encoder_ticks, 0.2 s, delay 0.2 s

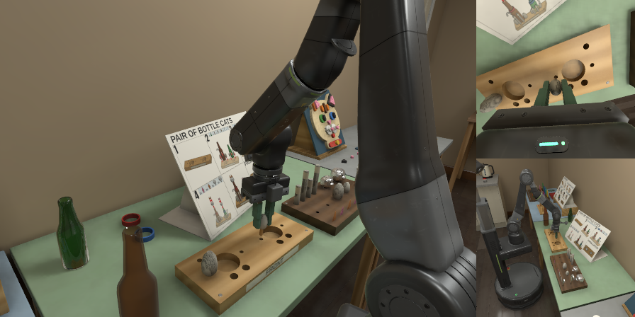R joints 20 28 107 1 45 6, 393 -187 82, 0 1 -100, -44 -90 -1, 23. Torso joints 377. Base. Camera 124 390 483, 48 -80 -35, -85 -53 5
2274,2372,3267,2059,2556,2114,23,377,0,0,2048

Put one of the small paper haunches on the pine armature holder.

2275,2377,3270,2060,2545,2112,18,377,0,0,2048
